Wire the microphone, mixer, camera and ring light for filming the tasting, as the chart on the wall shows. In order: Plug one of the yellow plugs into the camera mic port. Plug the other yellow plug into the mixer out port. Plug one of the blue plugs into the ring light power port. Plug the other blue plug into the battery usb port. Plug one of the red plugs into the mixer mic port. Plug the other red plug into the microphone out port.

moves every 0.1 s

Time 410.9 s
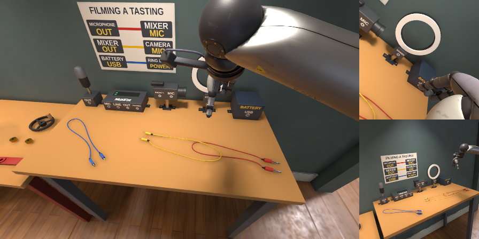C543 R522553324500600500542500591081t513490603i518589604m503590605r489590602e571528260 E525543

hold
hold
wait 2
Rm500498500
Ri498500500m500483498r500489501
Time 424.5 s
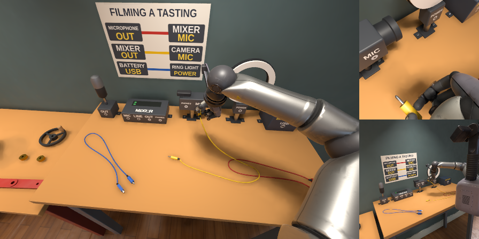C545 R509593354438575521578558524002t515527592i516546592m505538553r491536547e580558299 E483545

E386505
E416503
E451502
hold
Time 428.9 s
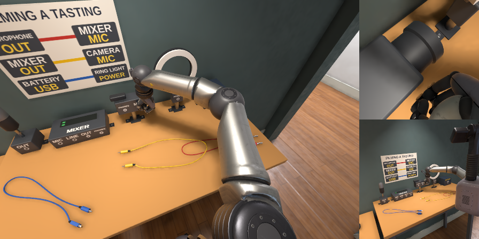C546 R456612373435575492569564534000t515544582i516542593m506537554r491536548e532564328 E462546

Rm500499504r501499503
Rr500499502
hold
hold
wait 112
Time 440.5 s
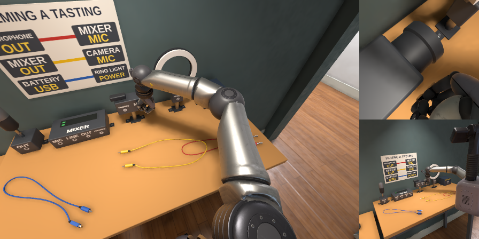C546 R456612373435575492569564534000t515544582i516542593m506536558r491534551e532564328 E462546

R505499484i500499497
R510499469501499500500t499487508i499505498m500500502r500500502
R512500455504492498500t499482508i499512499m500500504r500500503
R510501450507485495500t499479508i498514499m500500504r500500504
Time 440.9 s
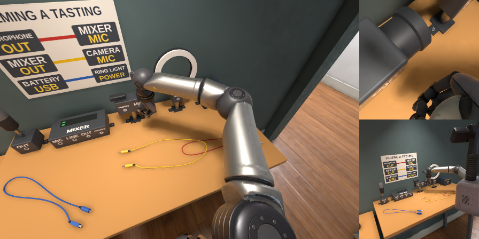C546 R458612366435575491569563536000t515538585i515548593m506536560r491534553e538564327 E462546

R503502457511478493500i499509499m500500502
R496503466513473491500m500500501
R492503474514471491500t500497501
R490504478514470491500
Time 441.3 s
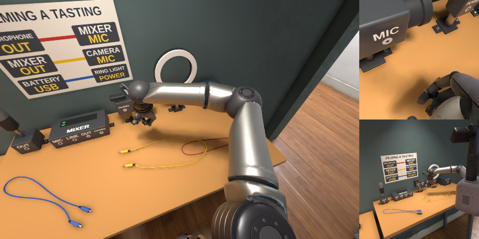C546 R458614354445582486560551562011t514523590i514556592m506536562r491534556e541562326 E462546

R490503479514470491500
R489503479514470491500
R489503479515470491500
R490503479515470491500e495500501
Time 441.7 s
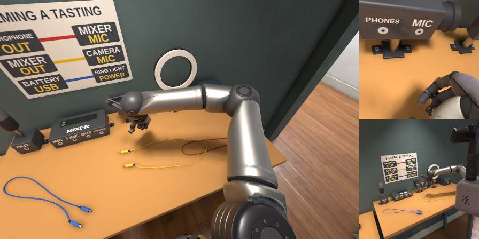C546 R456615347459590483539533586012t514522591i514557592m506536562r491534556e539561326 E462546

R490503479515470490500
R490503478514471491500
R490504478514471491500
R490504478514471491500
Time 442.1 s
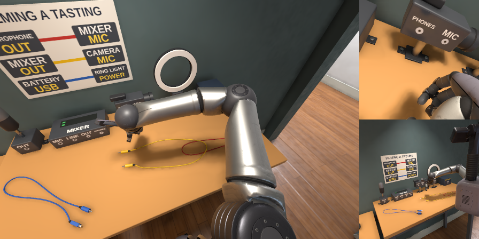C546 R453617340474596488510515598012t514522591i514557592m506536562r491534556e537560327 E462546

R491503481513474492500
R492502484511479494500
R495501488508485495500
R496501491505489497500
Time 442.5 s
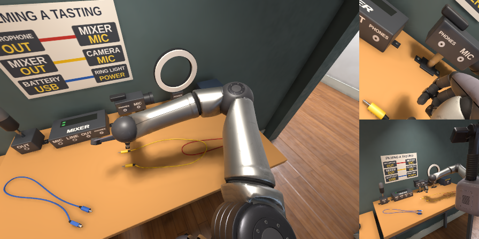C546 R451618336484599495484502599012t514522591i514557592m506536562r491534556e535559327 E462546

R497501494503493498500
hold
hold
R500499499
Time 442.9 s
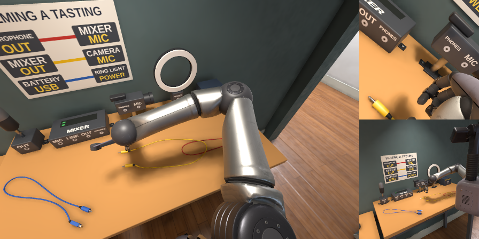C546 R450618334486599497478500598012t514522591i514557592m506536562r491534556e535559327 E462546

R500499499
hold
R498503500
R494511501500501500500
R489521502
R485530503
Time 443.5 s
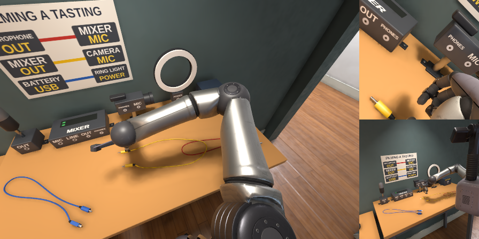C545 R449621335486599497479500598012t514522591i514557592m506536562r491534556e532560327 E462546

R484533502500501500500
R486531502e483517503
R490525501
R494518499
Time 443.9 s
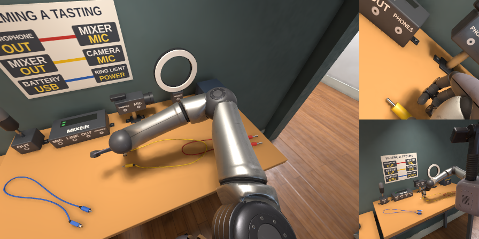C546 R445631336487599497480500598012t514522591i514557592m506536562r491534556e526564328 E462546

R497512499
hold
R499502499
hold
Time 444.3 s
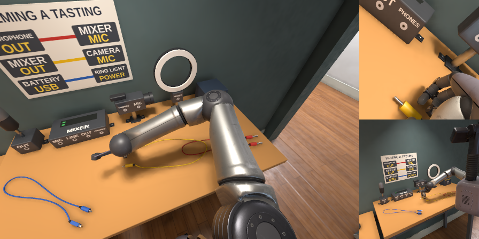C546 R444635336486599497480500598012t514522591i514557592m506536562r491534556e525566328 E462546

hold
R500500499
R500501499
R500503499
R500503499
R499504499
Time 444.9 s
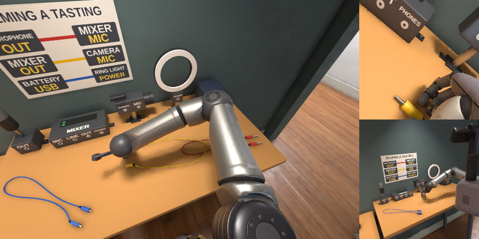C546 R444635336486599497480500598012t514522591i514557592m506536562r491534556e525566328 E462546

R499504499
R499504499
R500503499
R500505499
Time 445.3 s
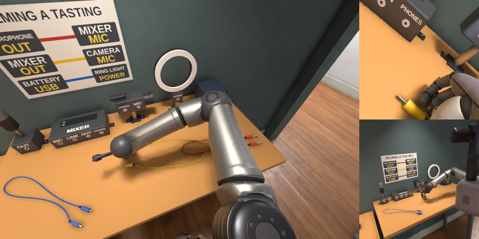C545 R443636336486599497480500598012t514522590i514557591m506536562r491534556e524567328 E462546

R499499499
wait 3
R500500499
hold
Rt500504500i500496500
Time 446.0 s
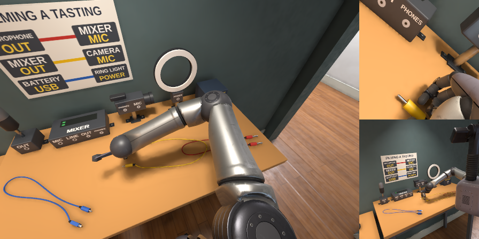C545 R443636336486599497480500598012t514522590i514557592m506536562r491534556e524567328 E462546

Rt500505500i500495500
hold
R500499499500499500500i500495500
Ri500495500
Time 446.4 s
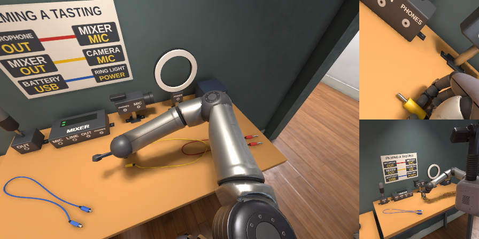C545 R444636336486599497480500598004t514527590i515552592m506536562r491534556e524567328 E462546

Rt500501500
Rt500498500i500499500
Rt501505497i501494496m500500499r500500499
Rt502513492i503487491m500500498r500500497
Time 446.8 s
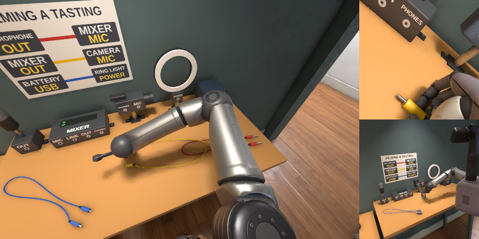C546 R444636336486599497479500598003t514527590i515548591m506536562r491534556e525567328 E462546

Rt503519489i504483488m500500497
Ri503485490m500500497
Rt502518491i503484490m500500497r500500498
Rm500500497r500500498
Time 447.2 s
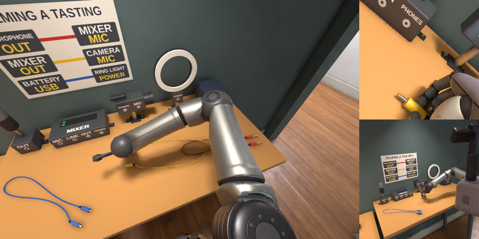C546 R444636336486599497479500598000t515529589i516547590m506536559r491534553e525567328 E462546

Ri503483489r500500498
Rm500500497r500500498
R500497499
R502483499t504517490m500500498r500501498
